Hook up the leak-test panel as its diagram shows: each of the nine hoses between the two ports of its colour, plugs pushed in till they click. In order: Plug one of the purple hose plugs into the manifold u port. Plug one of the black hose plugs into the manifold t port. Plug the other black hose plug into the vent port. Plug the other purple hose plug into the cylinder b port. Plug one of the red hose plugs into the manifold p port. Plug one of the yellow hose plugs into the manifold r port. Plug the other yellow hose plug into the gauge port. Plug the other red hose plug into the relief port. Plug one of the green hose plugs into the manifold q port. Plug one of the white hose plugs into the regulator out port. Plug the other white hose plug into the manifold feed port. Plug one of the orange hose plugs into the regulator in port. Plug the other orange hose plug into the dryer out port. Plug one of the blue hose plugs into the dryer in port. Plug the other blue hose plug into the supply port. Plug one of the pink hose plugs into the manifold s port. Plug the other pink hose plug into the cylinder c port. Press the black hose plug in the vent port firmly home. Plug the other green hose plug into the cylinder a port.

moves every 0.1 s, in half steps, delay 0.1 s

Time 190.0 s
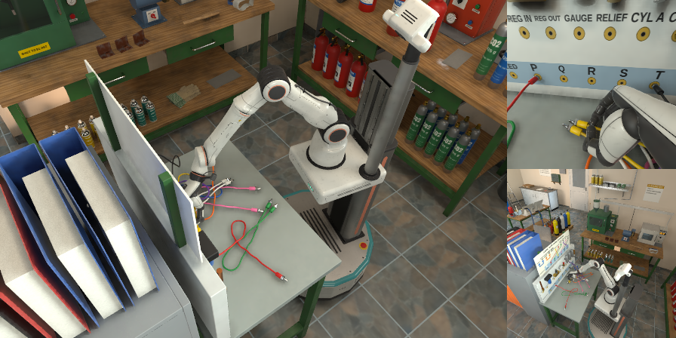C550 R446852468525583450410500455000t525557654i526576656m509564589r486561580l469559573e522722533

R502470500t502514493i503488493
R500482500
Rt501513494
R502498502t499508496i498492496m500501499r499500499l500500499
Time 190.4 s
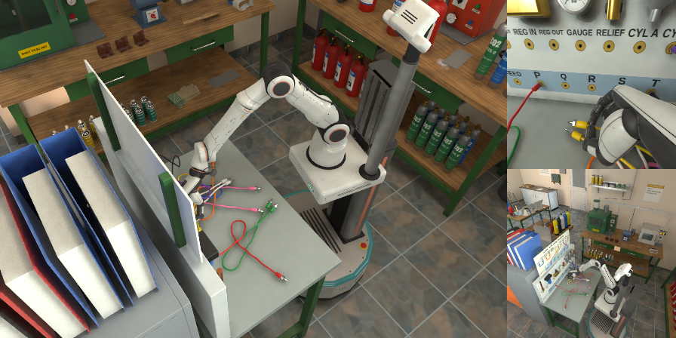C550 R446846468525583450410500455000t526558654i530575656m509564589r486561580l469559573e525719533

Rt499505498i497495498
hold
Rl501500500
Ri501494497
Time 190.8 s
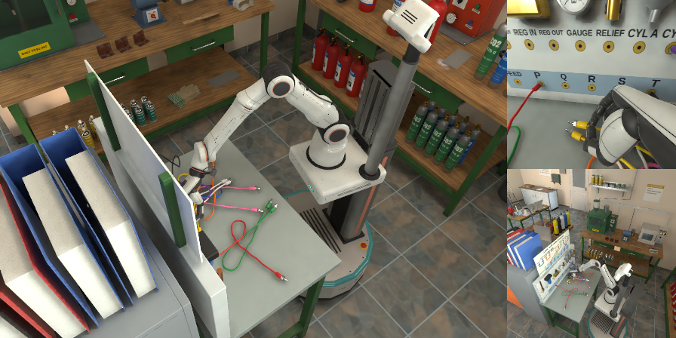C550 R446846468525583450411500455000t525557654i526576656m509564588r485561579l468560572e525719534

hold
Rm500500501
hold
R507488505
R519472513
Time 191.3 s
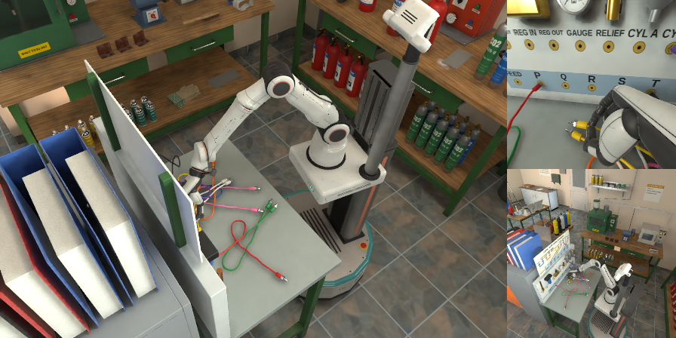C550 R446846468525583450411500455000t525557654i526576657m509564589r485561579l469560572e525719534

R522466517501506496500
R520472515499516490500t501507496i501493496
R513482510500524486500t501509496i502492496
R509488505500528484500t501510495i502490495
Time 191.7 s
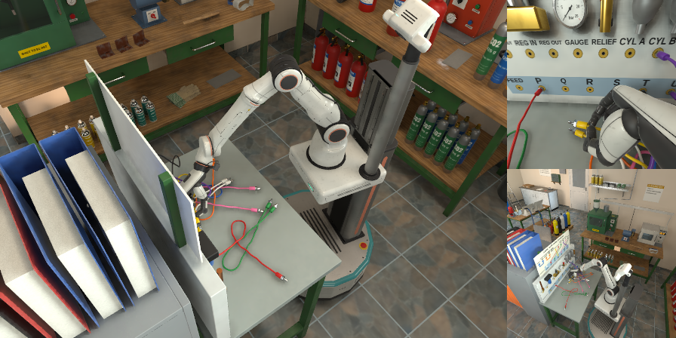C550 R450840471524582447407504463000t524557654i526576656m509564589r485561579l469560572e531713535

R508492503500528486500t501512494i502489494
R508494503500528486500t501513493i502487493
R505492505498530486500t502514492i503486492
R507494505498530486500
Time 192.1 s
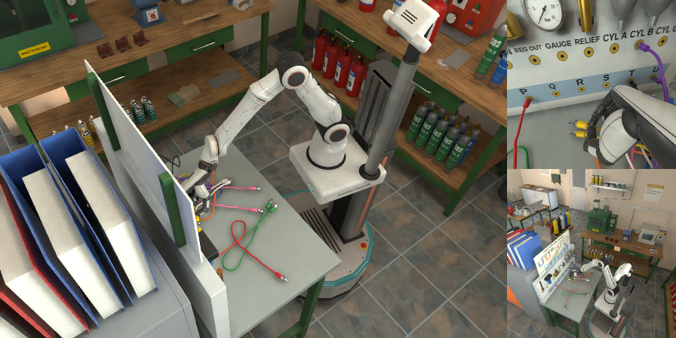C550 R451838471521578442402515485000t524557654i526576656m509564589r485561579l469560572e536710535

R508492503498530488500
R508494503498530488500
R505492505498530488500
R508494503499530490500
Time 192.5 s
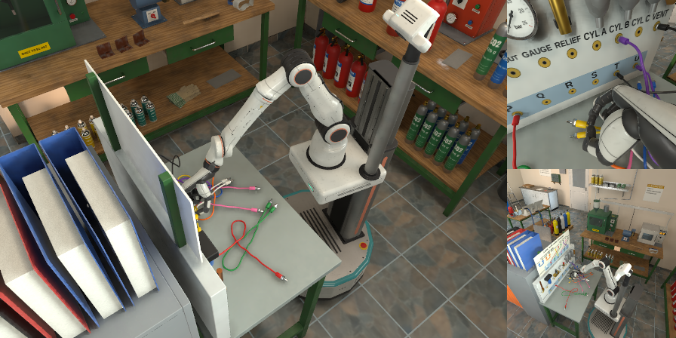C550 R452837472515575435403525507000t526557654i531575657m509565589r485561579l469560572e541707534

R508490503506524497500
R510490503518516504500
R508488501530504514500
R510488499545492524500
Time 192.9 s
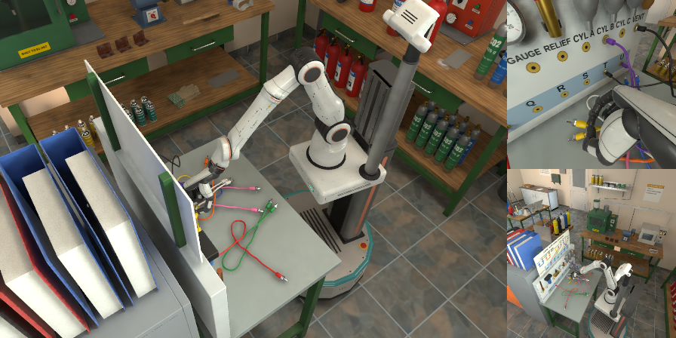C550 R452835473505580440406524525000t526557654i531575657m509565589r485561579l469560572e548704533

R510490497547490524500
R513492496536498519500
R513498496519512511500
R509500493503524506500
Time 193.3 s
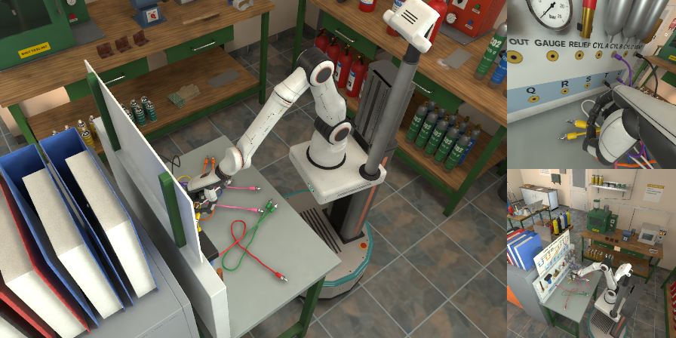C550 R454834474492593465404502526000t526557654i531575657m509565589r485561579l469560572e554702529

R509504493494530503500
R507504493492530503500
R507504493491530505500
R505504493491532505500
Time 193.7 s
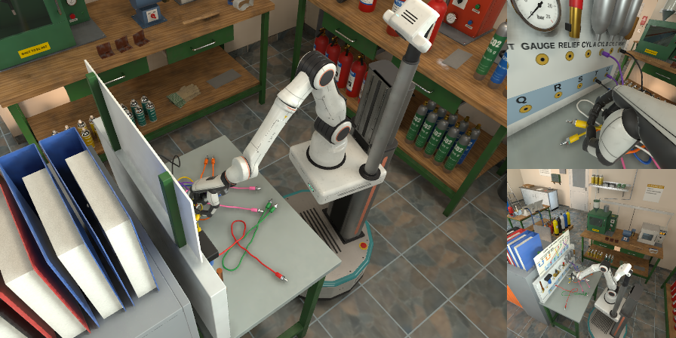C550 R454835472481591464412501548000t526557654i531575657m509565589r485561579l469560572e555702525

R501504492491532507500
R499502492491530509500
R497502494491528509500
R495500493491530511500
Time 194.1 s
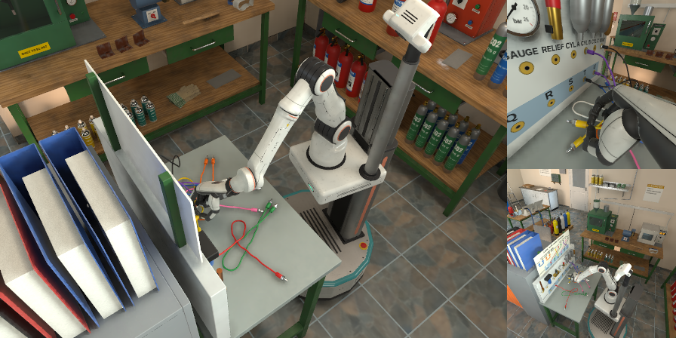C550 R454836470467587464426500567000t526557654i531575657m509565589r485561579l469560572e554704520

R495502493491530511500
R493502493492528511500
R485502490493520509500
R478504483495512505500
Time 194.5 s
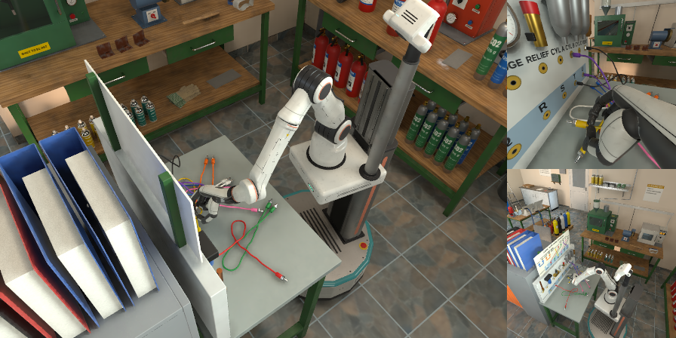C550 R451836468453582467442500581000t526557654i531575657m509565589r485561579l469560572e552708514

R470504480497506504500t501512494i498488493
R467504477500502502500t500508497i497493496m500500499
R466504479t500507497
R468502480t502509496i501491495
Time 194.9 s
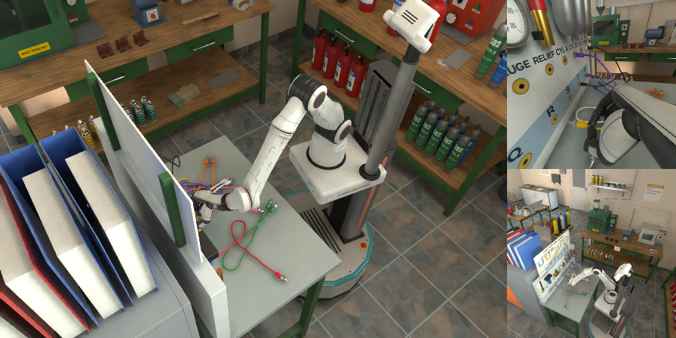C550 R444837463450580467446500584000t523557655i526576657m510565589r485561579l469560572e547712509

R480500485t503511495i502489494
Rt503512494i502488493m500500501
R500496502t503513493i503486492
Rt503509496i502490495
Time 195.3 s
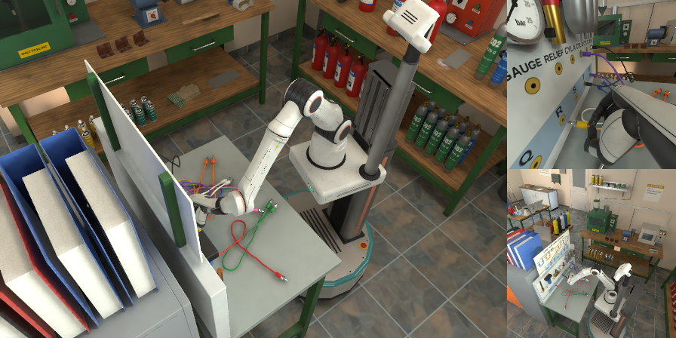C550 R440838460450580467445500584000t523557654i526576657m510564589r485561579l469560572e545715506

Rt502507497i501493496m500500499
Rm500500499
hold
hold
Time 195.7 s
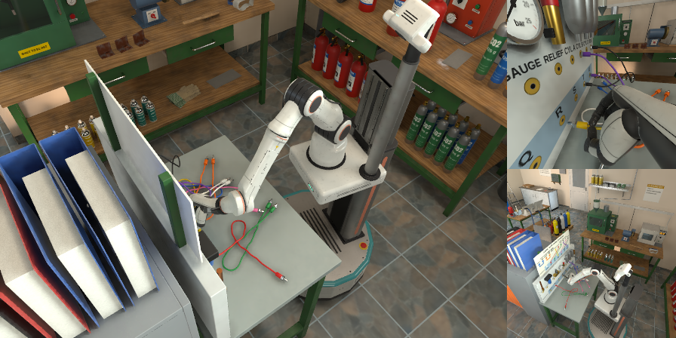C550 R440838461450580467445500584000t523557655i526577658m510564588r485561579l469560572e545715507

Rm500500501
hold
hold
hold
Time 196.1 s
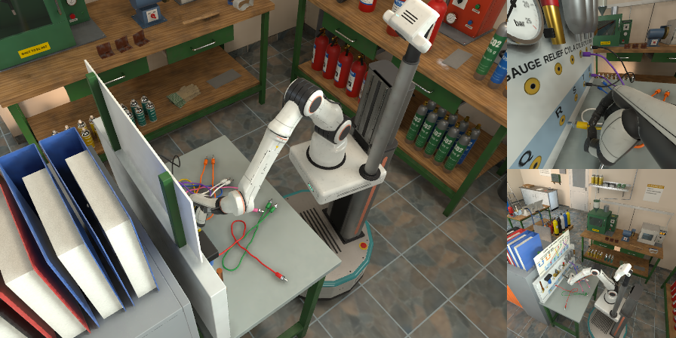C550 R440838461450580467445500584000t523557655i526577658m510564589r485561579l469560572e545715507

hold
hold
hold
hold
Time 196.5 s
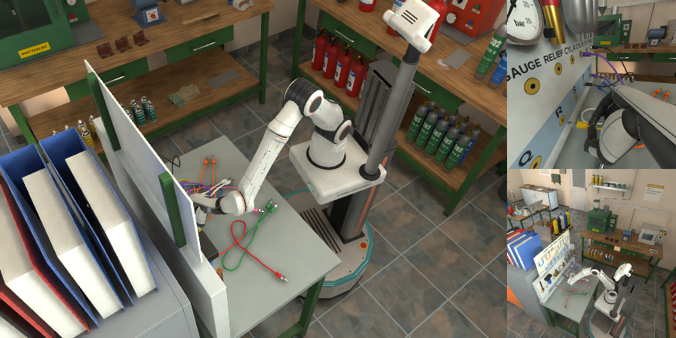C550 R440838461450580467445500584000t523557655i526577658m510564589r485561579l469560572e545715507

hold
hold
hold
R494498497500506500500
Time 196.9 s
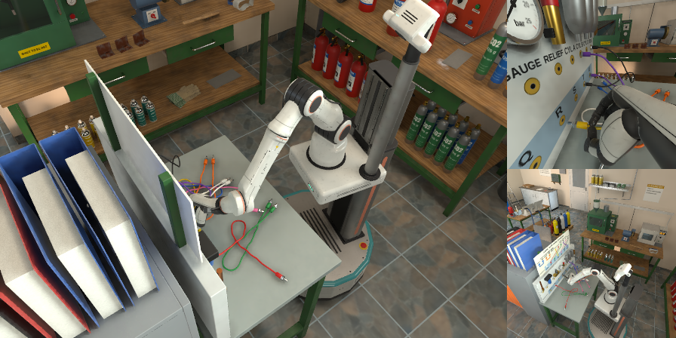C550 R440838461450580467445500584000t523557655i526577658m510564589r485561579l469560572e545715507

R487500492500510500500
R487502490500508500500i502491495
R489498494500506500500i502492496
R492496497
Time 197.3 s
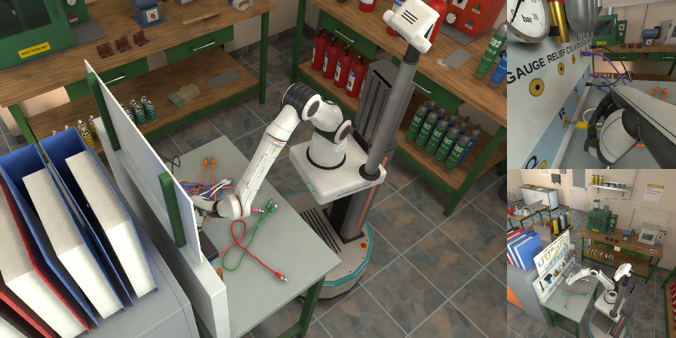C550 R437839459448580470450500587000t523557655i526577658m510564589r485561579l469560572e543717504

R494498497
R494496497
R496496499
R498498500
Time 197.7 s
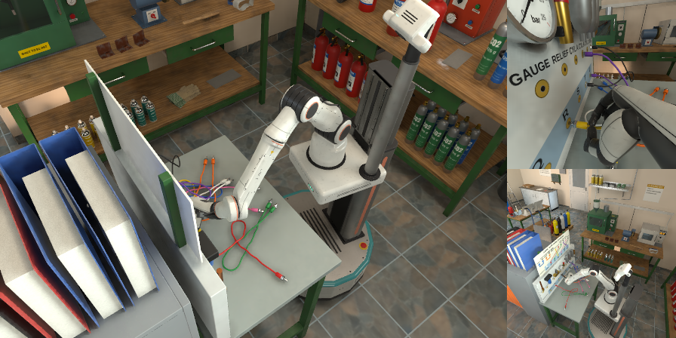C550 R436838458448580471451500587000t523557655i527577658m510564589r485561579l469560572e542718503

hold
Rt502508496i501491495
Rt502509495i501490494
Rt503511494i502488493
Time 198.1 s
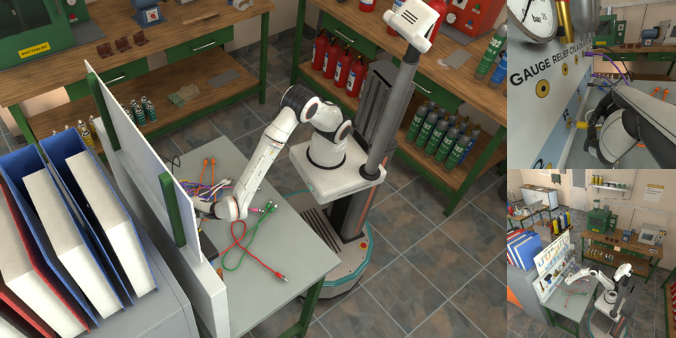C550 R436838458448580471451500587000t523557655i527577658m510564589r485561579l469560572e542719503

Rt502507497i501492496m500500499
hold
Rt502508496i501491495
Rt503507497i502492496
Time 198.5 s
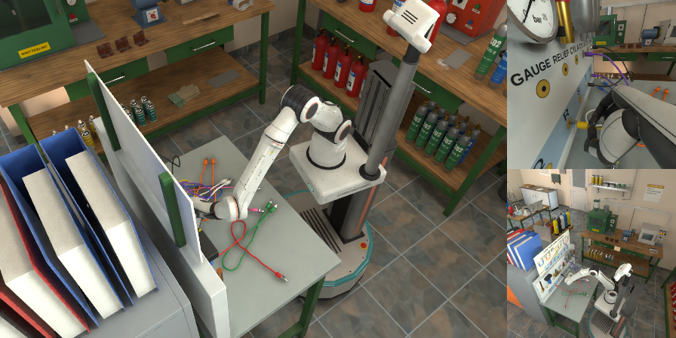C550 R436838458448580471451500587000t523557655i526577658m510564588r485561579l469560572e542719503

R500496502498498502500t503510495i502489494m500499501l501500501
R498494502497492504500t503514493i503486492
R498494500497488506500t504517491i504483489
R496492497495486505500t504518490i504481488
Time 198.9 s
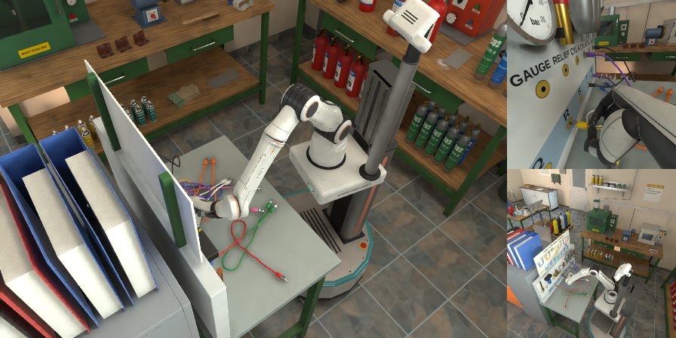C550 R435838458448579468447500585000t523558654i527577657m510564589r485561579l469560572e542718504

R499494496495488505500t505520489i505480487
R499494496497492504500t505521488i505479487
hold
hold
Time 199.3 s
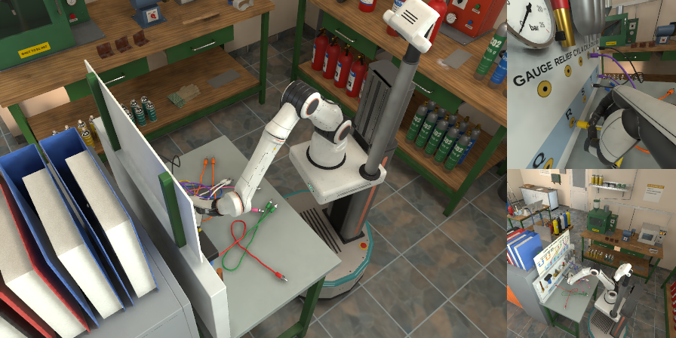C550 R435837457448577462441500581000t523558654i526576657m510563589r485561579l469560572e542716506

hold
hold
R498498502498500502500
R498500500496500503500
R496500499497500504500
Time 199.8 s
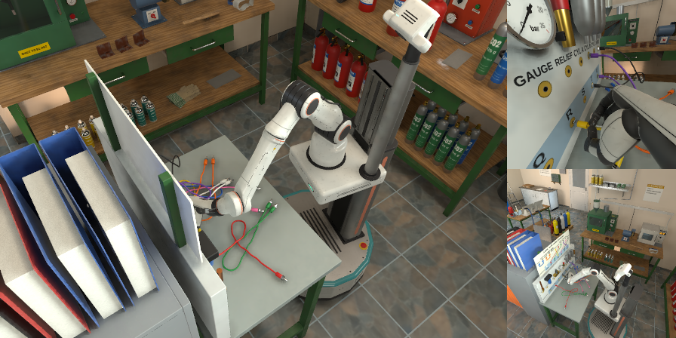C550 R435837457448576462441500581000t523558654i526576657m510563589r485561579l469560572e542716506

R494500497497502504500
R493498495
R493496493
R489494492
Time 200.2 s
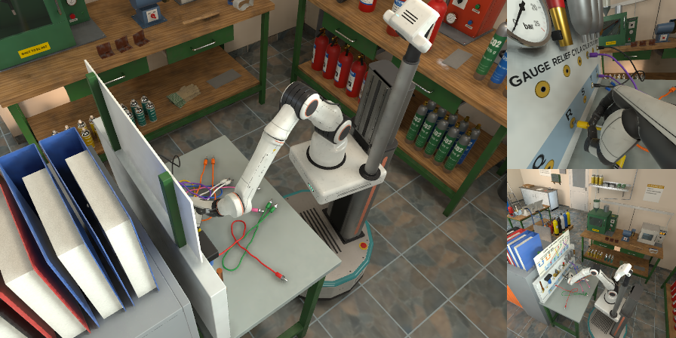C550 R434838456446574461442500581000t523558654i526576657m510563589r485561579l469560572e542717505

R487496490
R485496490
R483494488
R482494486
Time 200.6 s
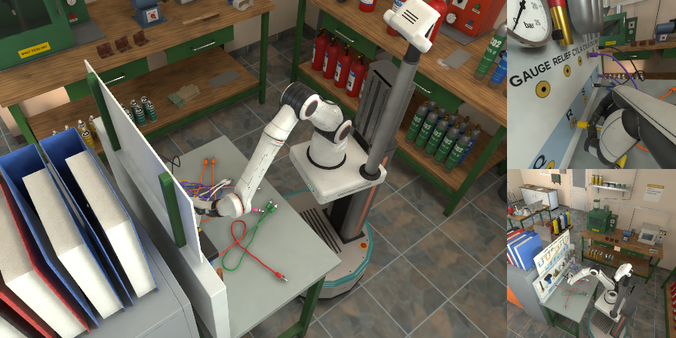C550 R434838456446574461442500582000t523558654i526576656m510563589r485561579l469560572e541718505

R480494483i504480488
hold
R487494490500498500500
R493494495t504520489
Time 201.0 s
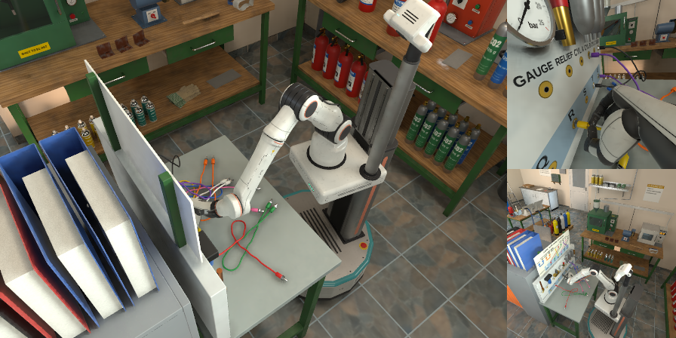C550 R433838456445574461442500582000t523558653i527576656m510563589r485561579l469560572e541718505

R498496498
R502496502
R505496505
hold
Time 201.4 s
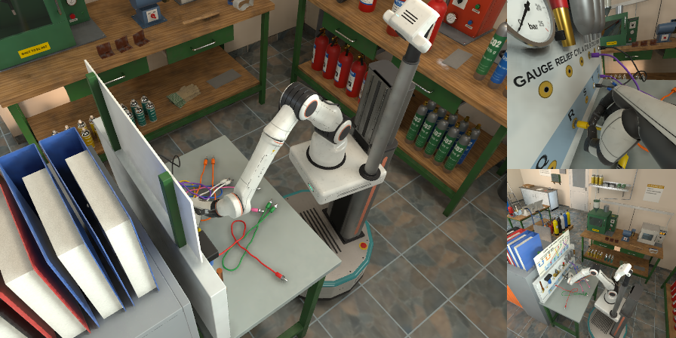C550 R433838456446574461441500581000t523558654i527576657m510563589r485561579l469560572e541718505

hold
hold
Rt504518490i503482489
Rt504520488i504480487m500501500
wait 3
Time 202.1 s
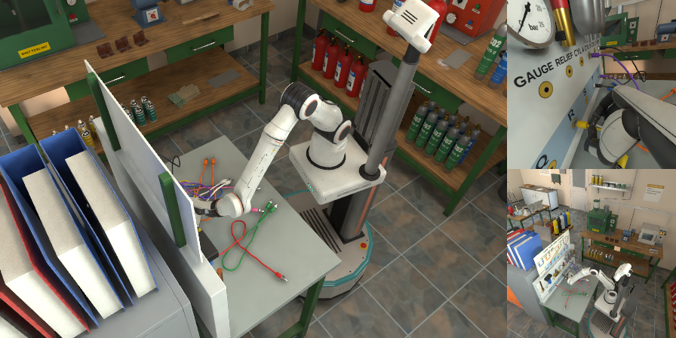C550 R433838456446574461441500581000t523558654i526576657m510564589r485561579l469560572e542717505

Rt504516491i504484490m500499502r500500502l501499501
Rt502502496i501498495m500497505r501496504l501498505
Rt502489500i499510499m499496511r501495509l501498507
Rt501486501i498514500m499499509r500498507l501497509
R505498505t500486502i498513501r500500505
Rt500493501i499506501m500500503r500500503l501498504
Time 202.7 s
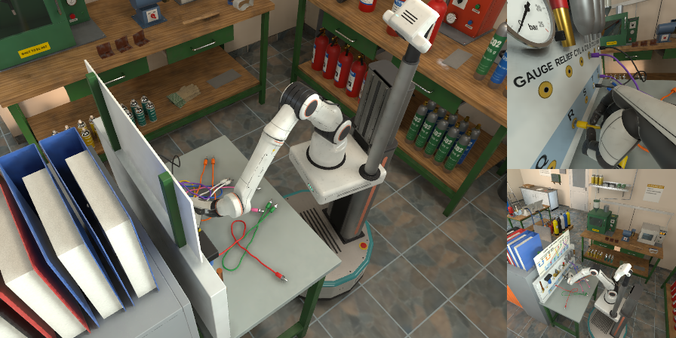C550 R434838456446575461441500581002t525549654i525585656m509560599r486556588l469557580e542717505

Rt500498500i500501500m500500503r500500503l500500502
Rt500501500i500498500m500500503r500500503l500500502
R509486509m500500503r500500503
R522470517m500501503
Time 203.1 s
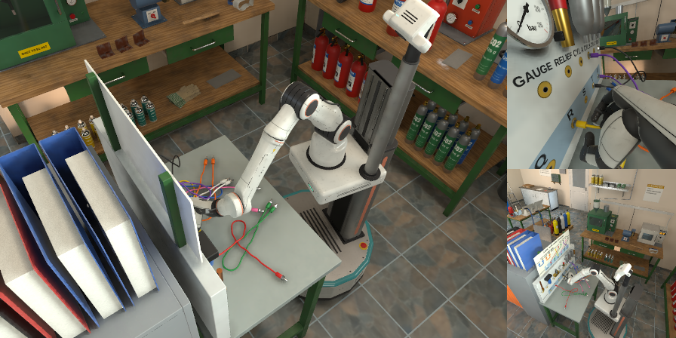C550 R434838456446574461441500581012t524543655i525591657m509561602r486557591l469555584e542717505

R539458529
R552456537
R559460544
R564466547
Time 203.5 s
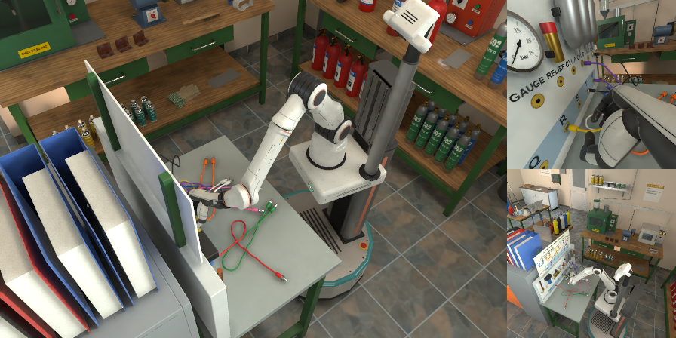C550 R441830461446574461441500581011t524543655i525590657m509562605r486557593l469555585e549710512

R555476539
R541482529
R524490519
hold
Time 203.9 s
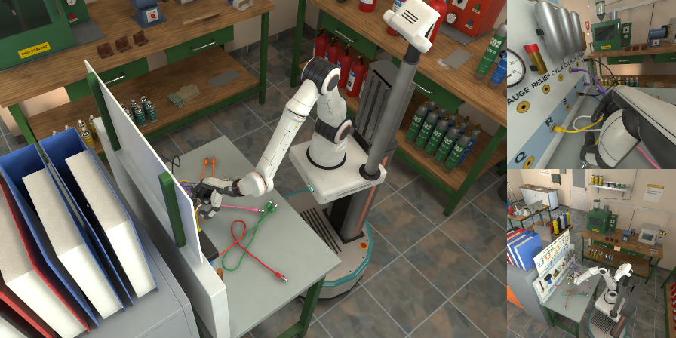C550 R453824470446574461441500581011t524543655i525590657m509562605r486557593l469555585e559703520

hold
hold
R497502506505494495500i500498500
R494504511509488491500t500504500i501495500
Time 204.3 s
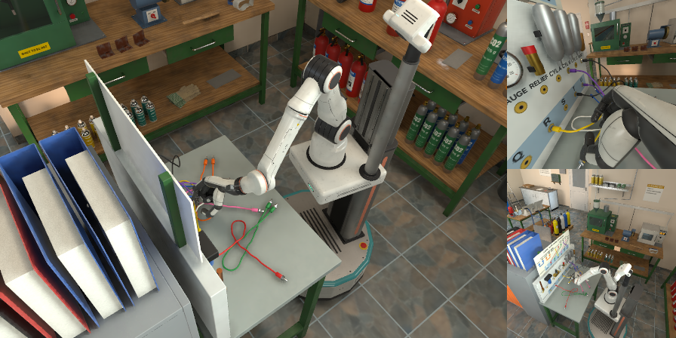C550 R454824470446574461441500581011t524543655i525590657m509562605r486557593l469555585e559702521

R492502513512480487500i501494500
R493502509512474485500t500504500i501494500
R493500509512472485500t500503500i500494500
R495500509514472488500t500503500i500495500
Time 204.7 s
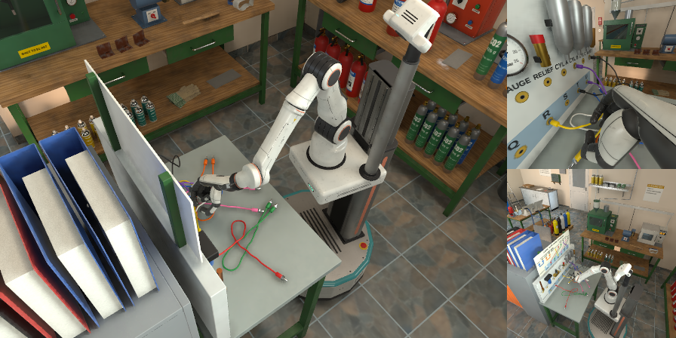C550 R453826472459582460430499572005t524547655i526584657m509562605r486557593l469555585e559701524

R495502509513470490500t500503500
R495502507511470491500t500504499
R495500509511468493500t500504499
R495500509513468494500t500501499i500497498
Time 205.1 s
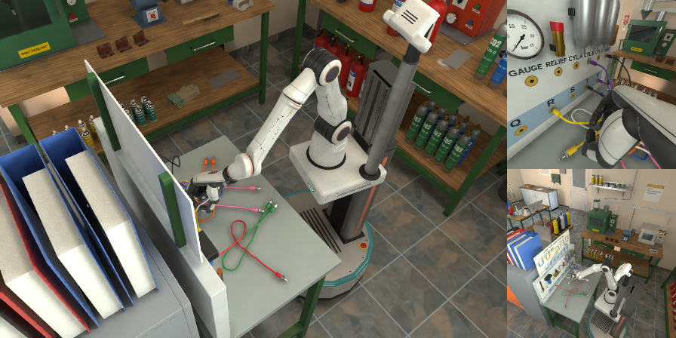C550 R453827473475589462416500554000t524551655i526580657m509562605r486557593l469555585e559700528

R495502507511468495500t501506497i502492496m500500497r500501497l501501497
R495504505506470497500t500499500i500498499m500500501r500501500l501500500
R495506509495478493500t501505498i501495498m500500498r500501499l501500498
R497506510481488489500t500499502i499504502m500500502r500500502l500500502
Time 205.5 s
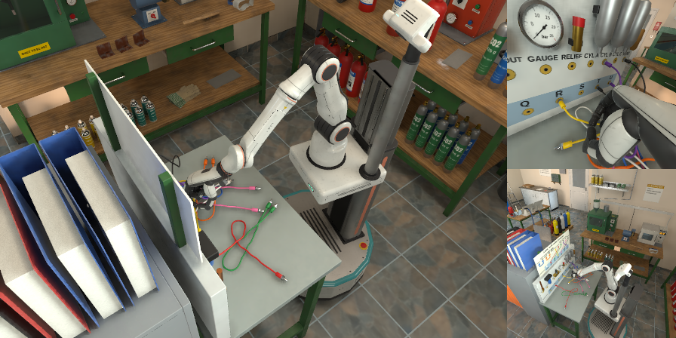C550 R452828475488593464405500531000t525555653i527575655m509562604r486557592l470556583e558700531

R497506510464500485500l500500501
R497506510452510480500
R497506510458506482500
R497506508471496490500
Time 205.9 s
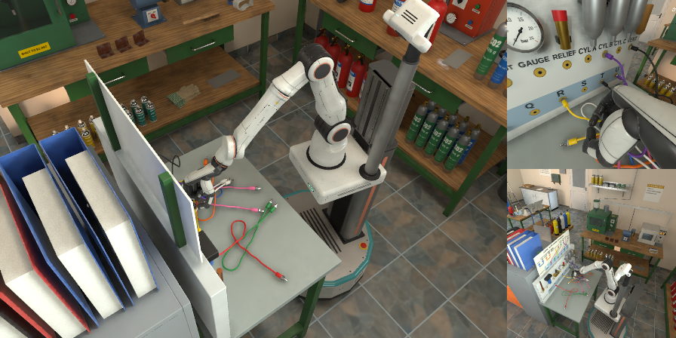C550 R451830475499582443405517527000t525554654i526579657m509562605r486557594l470556585e554701534

R497504504488484502500
R497504504501474510500
R498504502506472515500
R500504502508472517500
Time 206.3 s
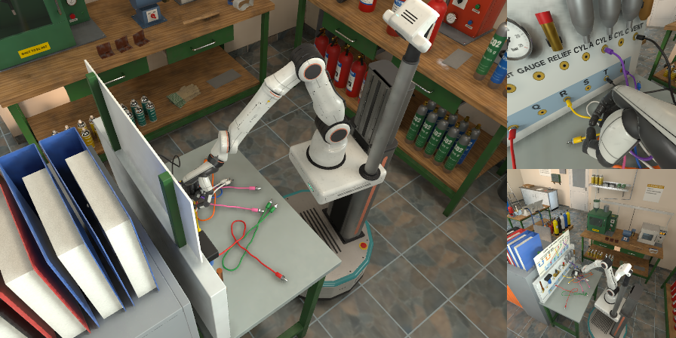C550 R451831475507575435403521514000t525554655i526579657m509562606r486557594l470556585e548703536

R500506502508472517500
R500504502506474517500
R500506500506474517500
R500510498506474515500
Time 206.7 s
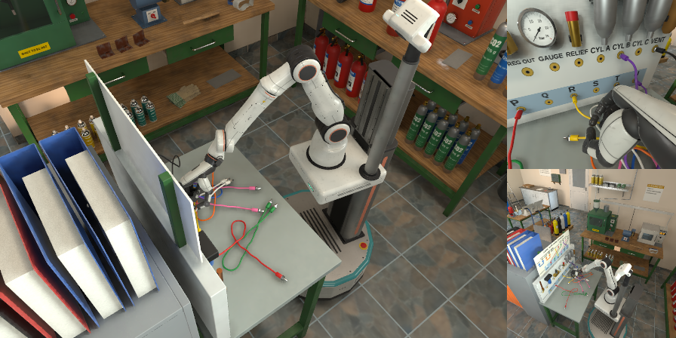C550 R451832476510580441401508493000t525554655i526579657m509562606r486557594l470556585e545705537

R503528494505482511500
R503546490
R506550489
R505542493
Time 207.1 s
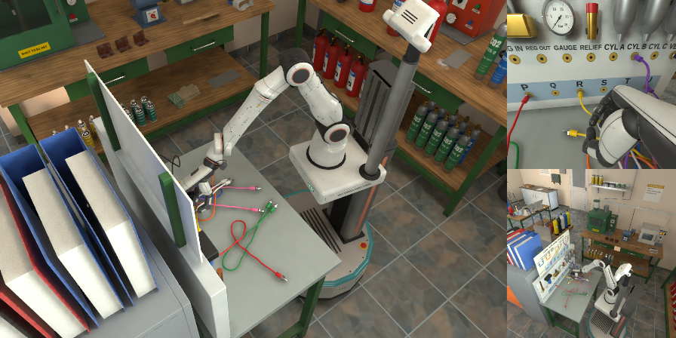C550 R451839474511583446402500480000t525554655i526579657m509562606r486557594l470556585e539708535

R504522497
R502506498500500500500
hold
hold
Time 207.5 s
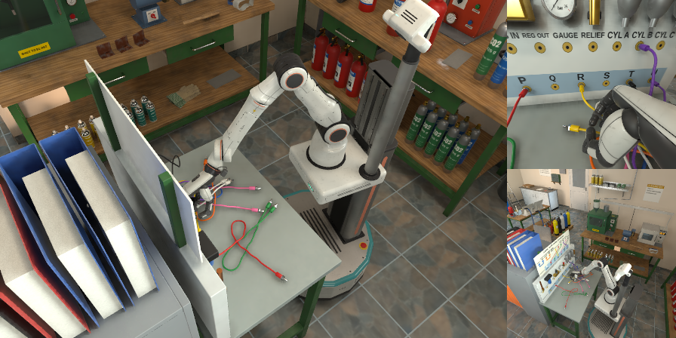C550 R451845473511583445402500480000t525554655i526579657m509562606r486557594l470556585e535711534

hold
Rt499495500i499505500
Rt499494500i499506500
Rt500495500
Ri499503500
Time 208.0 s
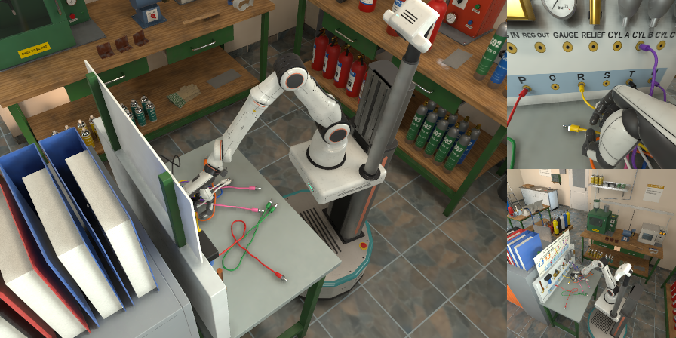C550 R451845473511583446402500480002t524550655i525584656m509562606r486557594l470556585e535711534

hold
Ri500502500
R501502496498496500500
R500508484498490500500
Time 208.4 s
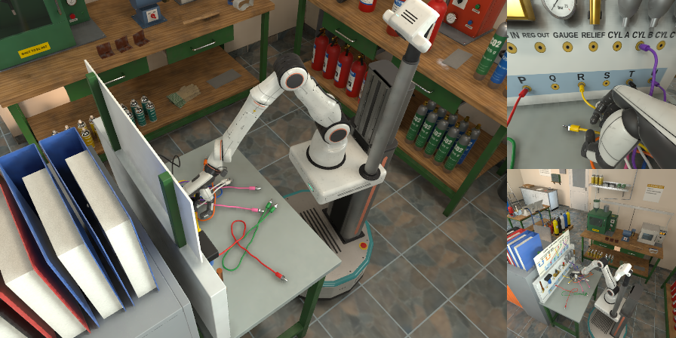C550 R451845473511583446402500480004t524548655i525586656m509562606r486557594l470556585e535711534

R499514474500486500500
R500518472500486500500i500500501
R499520478500490500500
R502520488i500499500
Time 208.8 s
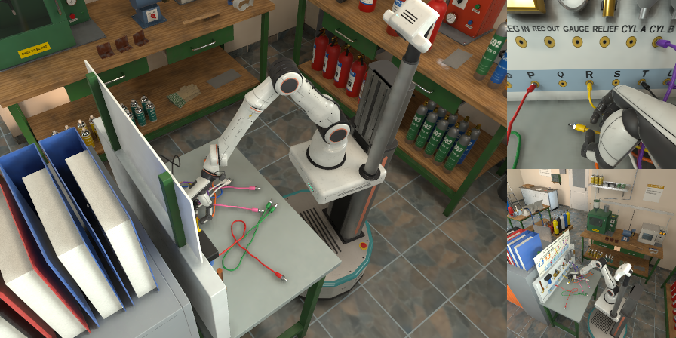C550 R451849467517583447404501471004t524548655i525586657m509562605r486557594l470556585e531714532

R503518494
R504520499
R502516498
hold
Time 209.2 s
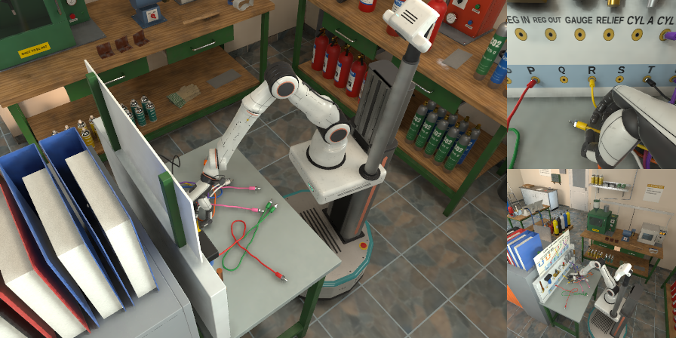C550 R451853466517583447405500470004t524548655i525585657m509562605r486557594l470555585e528717531

hold
Rr499500501
Rt500504500i500496500
Rt500505500i500495500
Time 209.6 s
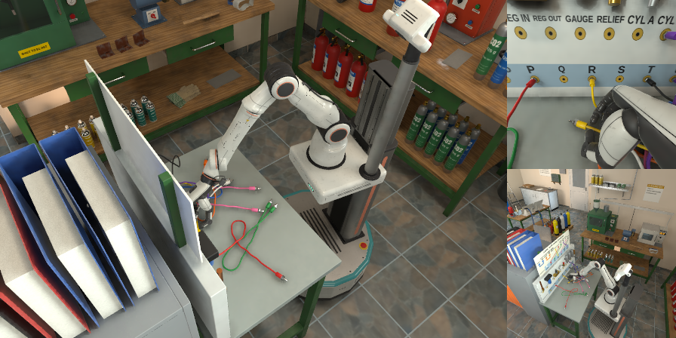C550 R451853466516583447405499470004t524548655i525585656m509562605r486557594l470555584e527717530

Ri500495500
Rt500503500i501495500
Rt500503500i501495500
Rt500503500i501495500
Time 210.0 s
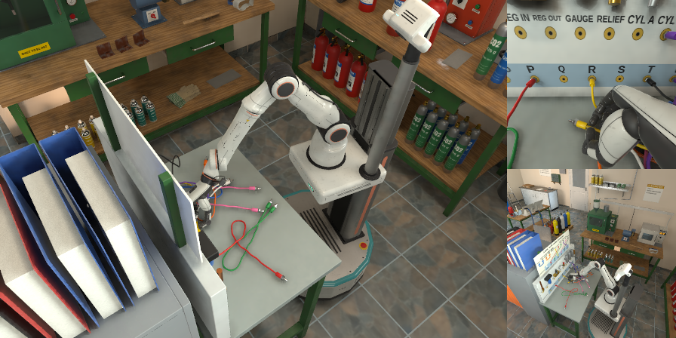C550 R451853466516583447405500470000t525554655i526579657m509561605r486557594l470555584e528717530

Rt500504500i500495500
Rt500505499i500495499
Rt500505499i501494498
Rt501504497i501495497m500500499r500500499
